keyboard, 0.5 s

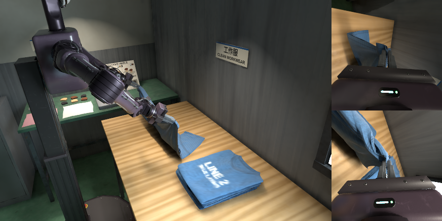R -6 582 1065, 73 60 31, 65 -76 -6, 3. L -246 583 1627, 73 60 31, 55 -80 24, 5. Base. Camera 842, -3 44 90, 100 6 0

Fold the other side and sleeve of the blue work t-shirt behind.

R> a53 f56 s22 k2 j4 x2 L> a52 f57 s23 k1 j4 x2
